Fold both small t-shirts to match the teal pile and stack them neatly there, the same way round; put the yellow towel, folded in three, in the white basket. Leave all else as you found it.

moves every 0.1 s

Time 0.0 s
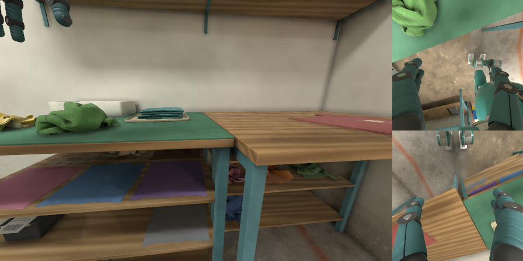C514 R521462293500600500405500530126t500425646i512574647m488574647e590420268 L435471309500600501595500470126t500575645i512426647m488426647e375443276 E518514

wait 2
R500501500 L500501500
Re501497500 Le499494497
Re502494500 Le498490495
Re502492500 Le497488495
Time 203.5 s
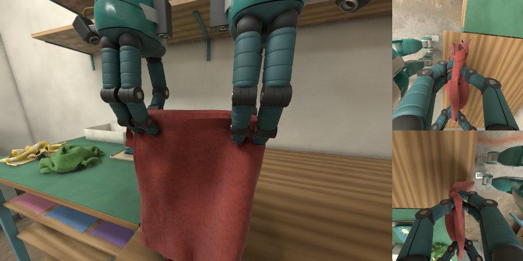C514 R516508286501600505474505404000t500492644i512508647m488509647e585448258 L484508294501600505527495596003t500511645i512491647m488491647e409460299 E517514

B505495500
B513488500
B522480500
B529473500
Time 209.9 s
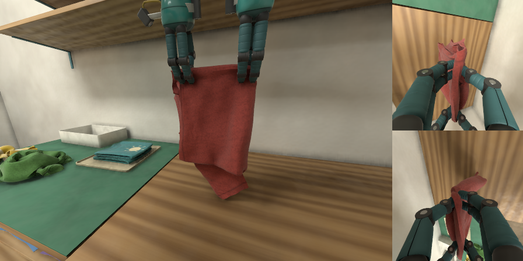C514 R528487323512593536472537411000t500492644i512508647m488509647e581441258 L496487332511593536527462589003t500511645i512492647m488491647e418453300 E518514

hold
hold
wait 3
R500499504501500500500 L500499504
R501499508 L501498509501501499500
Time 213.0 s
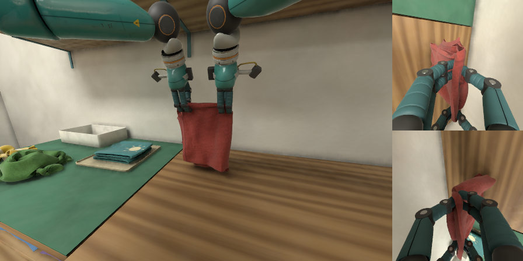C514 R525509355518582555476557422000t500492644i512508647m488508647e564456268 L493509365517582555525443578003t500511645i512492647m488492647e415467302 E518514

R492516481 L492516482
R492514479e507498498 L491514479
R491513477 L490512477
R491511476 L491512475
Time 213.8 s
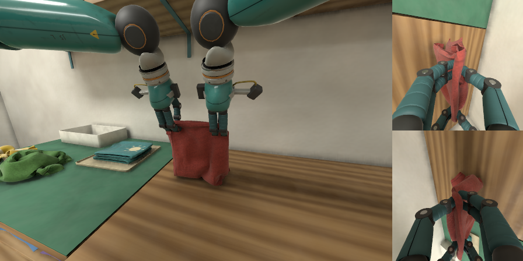C514 R517521336518582555476558422000t500492644i512508647m488508647e570457266 L485521346517582555525442578003t500511645i512492647m488492647e402471297 E518514

R494516480499500501500 L494516480499500500500
R494517481 L494518481
R494519482499500500500 L494519482e493504496
R494520482 L495520482499500501500
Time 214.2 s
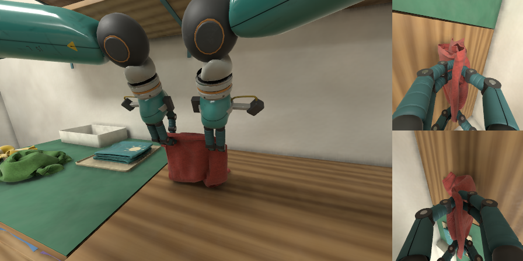C514 R515528328517582554475557421000t500492644i512508647m488508647e570460267 L483528338517582554525443579003t500511645i512492647m488492647e399474295 E518514

R495520483499500500500 L495519483
R495521483e498507502 L495521483
R495522483e497508502 L495522484
R494522483 L494522483499500500500
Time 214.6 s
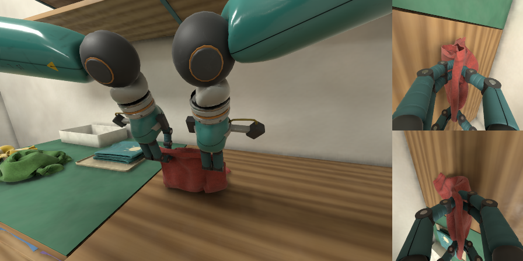C514 R513537321517583553475556421000t500492644i512508647m488508647e569463268 L481537331517583553525444579003t500511645i512492647m488492647e397478294 E517514

R494521484499500501500 L495521483
R495522483 L495522484
R495522483 L495523484
R495522484 L495522484
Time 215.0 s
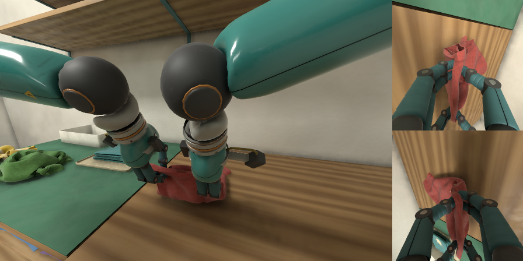C514 R510546313516583553475555421000t500492644i512508647m488508647e568469268 L478547323517583553525445579003t500511645i512492647m488492647e395483292 E518514

R495522484499500500500 L495521483499500500500
R495521482 L495521483e498511497
R494520482 L494521482e498510497
R495520482 L494520482e498512496
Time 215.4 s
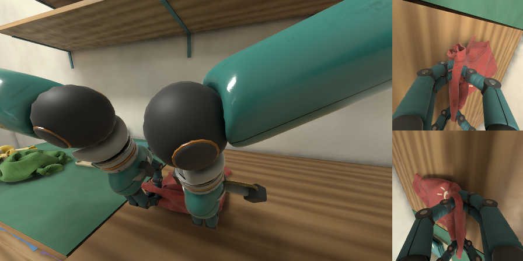C514 R508556306516584552475555420000t500492644i512508647m488508647e566475269 L476556316517584552525445580003t500511645i512492647m488492647e394488291 E518514

R495516484 L495516484e498512495
R496514486 L495514486
R496510489 L496510489
R497508491 L498508491
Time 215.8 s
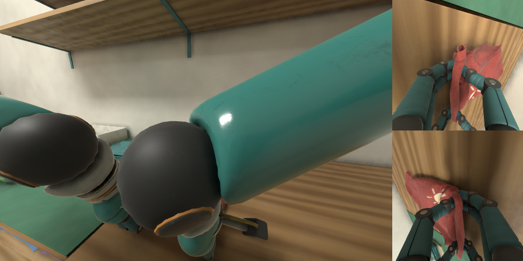C514 R506562300516584552475555420000t500492644i512508647m488508647e563480269 L474562310517584552525445580003t500511645i512492647m488492647e392493289 E518514

hold
R500501499 L500501499500500501500
hold
hold
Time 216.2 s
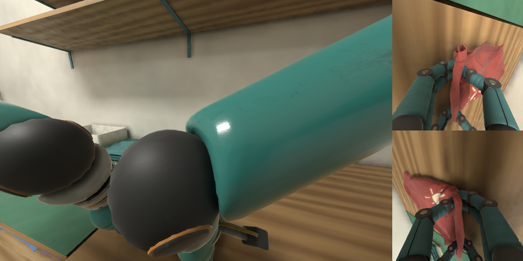C514 R506563299516584552475555420000t500492644i512508647m488508647e563481269 L474563309516584552525446580003t500511645i512492647m488492647e393494289 E518514

hold
B493503500
B479508500
B465513501
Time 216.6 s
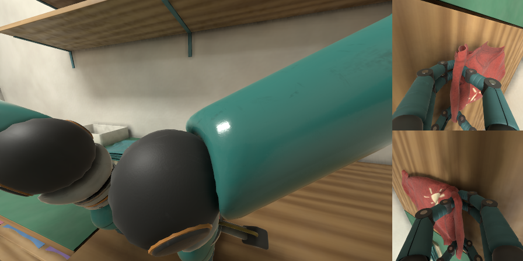C515 R506563299516584552475554420000t500492644i512508647m488508647e563480269 L474563309516584552525446580003t500511645i512492647m488492647e393494289 E517514

B457517501
B457517501
B465513501
B481507500
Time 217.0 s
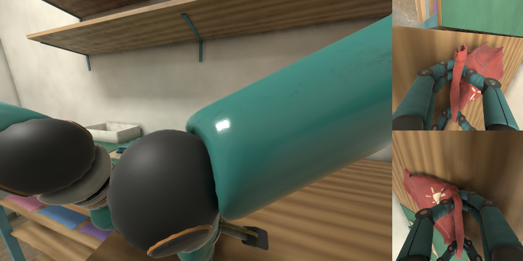C514 R506563299517584552475555420000t500492644i512508647m488508647e565481270 L474563309516584552525445580003t500511645i512492647m488492647e394494291 E518514

hold
hold
hold
hold
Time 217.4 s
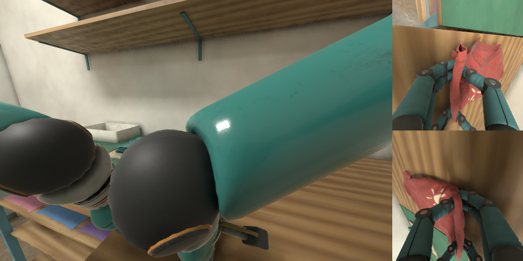C514 R506563299516584552475554420000t500492644i512508647m488508647e563481268 L474563309516584552525446580003t500511645i512492647m488492647e393494288 E517514

hold
hold
hold
hold
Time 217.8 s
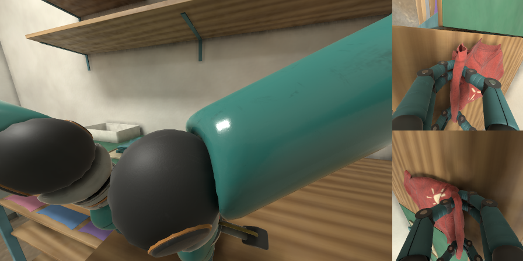C514 R506563299516584552475555420000t500492644i512508647m488508647e563481269 L474563309516584552525446580003t500511645i512492647m488492647e393494289 E518514

hold
hold
hold
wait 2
R500500499 L500500499
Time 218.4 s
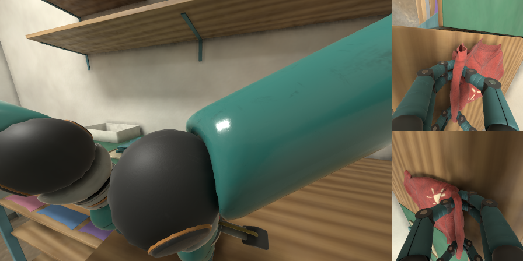C514 R506563299516584552475555420000t500492644i512508647m488508647e563481269 L474563309516584552525446580003t500511645i512492647m488492647e393494289 E518514

hold
R499500499 L500500499
hold
hold
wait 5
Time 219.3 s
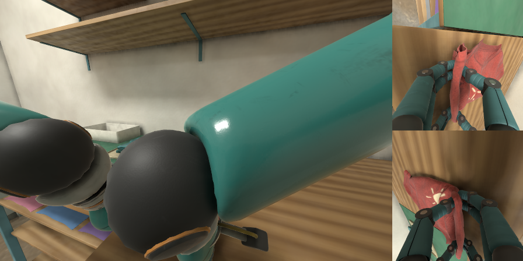C514 R505563299516584552475555420000t500492644i512508647m488508647e563481269 L474563309516584552525446580003t500511645i512492647m488492647e393494289 E518514

R500500497 L499499497
R499499495499500500500 L498499495499500500500
R498498492498500501500 L497498492498500501500
R497497491498500501500 L497497490498500501500
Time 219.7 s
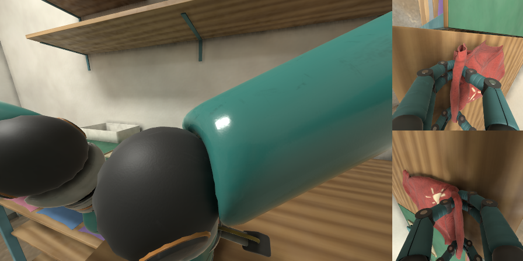C514 R505562296516585551475553419000t500492644i512508647m488508647e563481269 L473562306516585550526447581003t500511645i512492647m488492647e392494289 E518514

R497496489497500501500 L497496489497500501500
R496494488496500501500 L496495489497500501500
R496492488495501502500 L496492488495500501500
R496491488494501502500 L496490488494500502500
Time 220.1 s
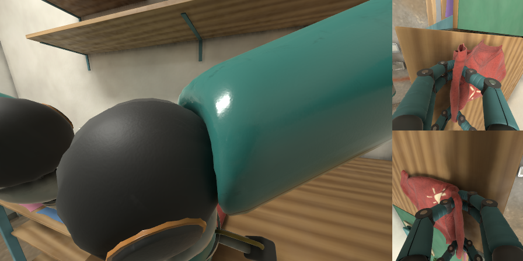C514 R503559291514588545473547416000t500492644i512508647m488508647e563479269 L472559301514588545526453584003t500511645i512492647m488492647e391492288 E518514

R497488490493500502500 L497488489493500502500
R498487491493500502500 L498488491493500502500
R498487494493500502500 L498487495493500502500
R499487497493500502500 L498487497493500502500
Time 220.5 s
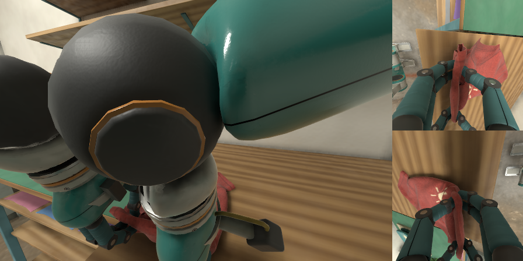C514 R502554287511593536472538412000t500492644i512508647m488508647e566476269 L470554297511593536528462588003t500511645i512492647m488491647e391487289 E518514

R501486500494500502500 L499486500494500502500e502483504
R503486500494500502500 L500486501494500502500
R504486500494500502500 L499486502494500502500
R505486500494500502500 L498485502494500502500
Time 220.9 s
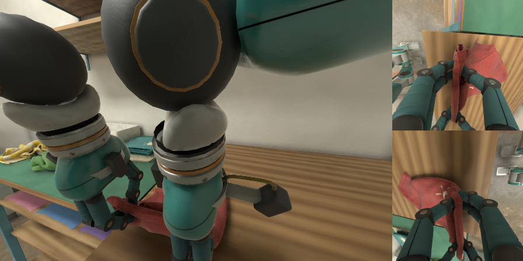C514 R503548287508596528471529409000t500492644i512508647m488509647e570473268 L470548298509596528529471591003t500511645i512492647m488491647e391480290 E517514

R506486500494500502500 L497485502494500502500
R507486500494500502500 L497485503494500502500
R508487500494500501500 L497487504494500502500
R508489500495500501500 L497489504495500502500
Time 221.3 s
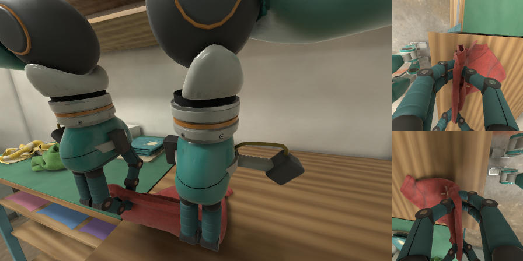C514 R505542287505598519471520406000t500492644i512508647m488509647e574470267 L470542298507598519530480593003t500511645i512492647m488491647e391475290 E518514

R507491501496501500500 L496492504497499502500
R507495501 L496495504498499502500
R506498500 L495498502
R505500499499500499500
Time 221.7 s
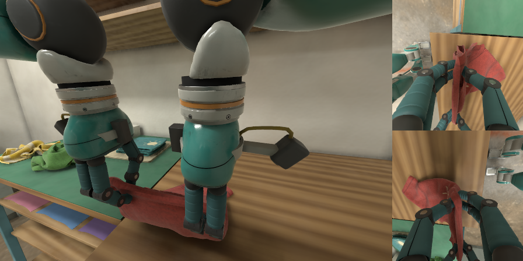C514 R506540287504598517470517406000t500492644i512508647m488509647e576468266 L469540299506598516530483594003t500511645i512492647m488491647e391473291 E518514

hold
R505501500 L496501502
R505502500500501499500
hold
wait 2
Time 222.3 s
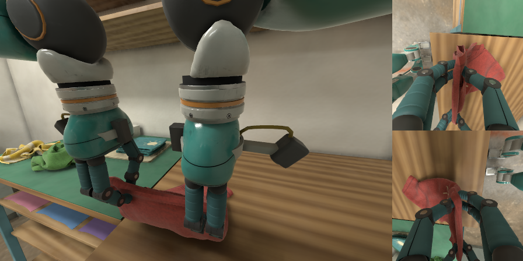C514 R506540287504599517471517406000t500492644i512508647m488509647e576468266 L469540299506598516530483594003t500511645i512492647m488491647e391473291 E518514

R503504499 L496503500
R501506498501501499500 L497506499501499501500
R498510497 L498510497502500500500
R496513496502500498500 L499513495502500500500
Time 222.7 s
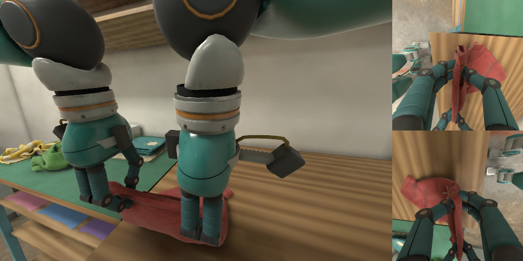C514 R505542287505598518470518406000t500492644i512508647m488509647e575470267 L470542298506598518530481594003t500511645i512492647m488491647e391475291 E518514

R494516495503500498500 L500516493503500500500
R494517495503500499500 L500518493503500500500
R494518495503500499500 L499519493503500499500
R496519494 L499519493e500510498
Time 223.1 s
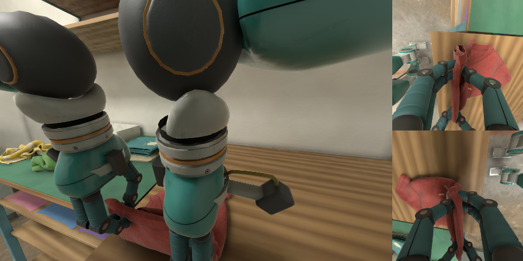C514 R502549285507597522471523407000t500492644i512508647m488508647e571473268 L469550295507597521530477593003t500511645i512492647m488491647e392480291 E517514

R497519493502500500500 L498519493502500499500e500510498
R497519494502501500500 L498518494
R497521493 L498520494502500500500
R497518495502500499500 L498518495502500499500
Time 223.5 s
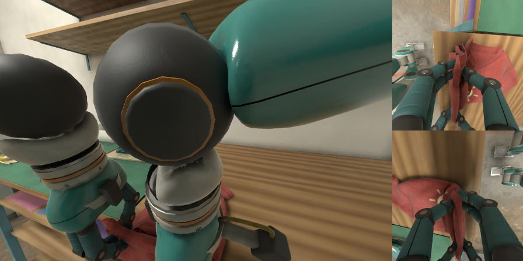C514 R501558282508597524470525408000t500492644i512508647m488508647e568479268 L469558293507597524529475592003t500511645i512492647m488491647e392485290 E518514

R498517495 L499517494502500499500
R499515495 L499515495
R499511497501500500500 L499511497501500500500
R500508499 L499508498
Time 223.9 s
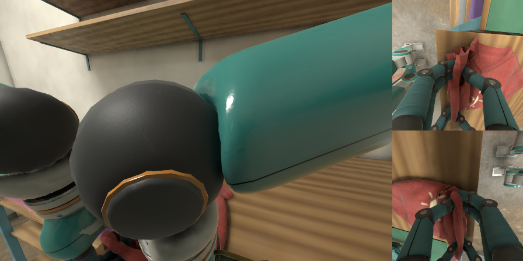C514 R501563281508596526471527408000t500492644i512508647m488508647e566483268 L468563291508596526529473592003t500511645i512492647m488491647e392490289 E518514

R500505499
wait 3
Rt500522487i500478488m500480490 Lt500475486i500520490m500522489
Rt500511493i500489493m500491494 Lt500486492i500510494m500511493
R500501500t500493500i500507498m500507499 Lt500504498i500493498m500494498
Rt500482502i500516499m500516500 L500501500t500514500i500484499m500484499
